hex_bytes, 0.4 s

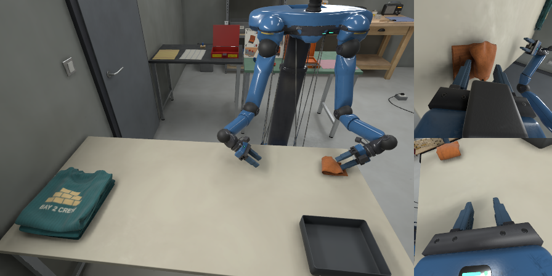R 244 851 873, 78 53 -33, -39 0 -92, 45. L 676 855 853, -79 61 1, -60 -79 13, 53. Base. Camera 907, -2 62 79, 100 3 0

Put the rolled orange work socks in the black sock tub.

80080080080080080084480C8967C5A257FE871382800800800
